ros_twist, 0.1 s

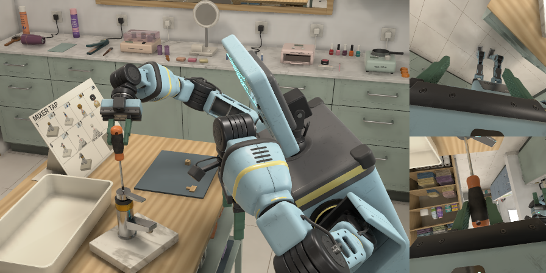R 571 -158 1211, 16 81 -57, -98 20 0, 33. L 324 208 1182, 0 0 -100, 0 -100 0, 110. Base. Camera 516 1082 1825, -13 -89 -45, -99 16 -1

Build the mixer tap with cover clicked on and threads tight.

right_twist: {linear: {x: 0.001, y: 0.005, z: -0.001}, angular: {x: 0.05, y: 0.01, z: -0.68}}
right_gripper: {position: 0.000}
left_twist: {linear: {x: 0.000, y: 0.000, z: 0.000}, angular: {x: 0.00, y: 0.00, z: 0.00}}
left_gripper: {position: 0.110}
cmd_vel: {linear: {x: 0.000, y: 0.000}, angular: {z: 0.00}}
